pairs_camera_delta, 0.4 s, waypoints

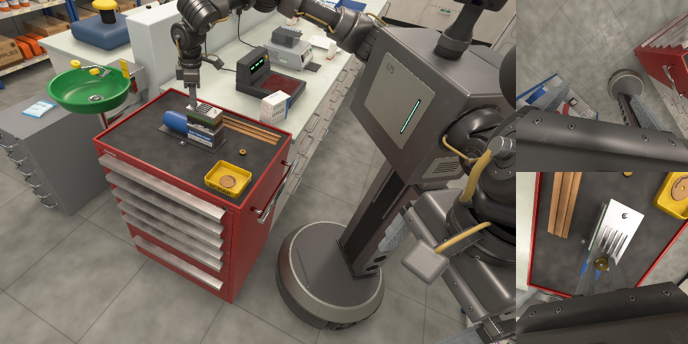R -212 -236 937, -10 69 71, 18 72 -67, 23. L 187 139 339, -10 69 72, -21 -72 66, 110. Camera 1576, 10 -69 -72

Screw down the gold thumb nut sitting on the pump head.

R: position x=+1 y=-1 z=+0 rotation rx=-0.1 ry=+1.0 rz=+1.1 grip=+11 | L: position x=+0 y=+0 z=+0
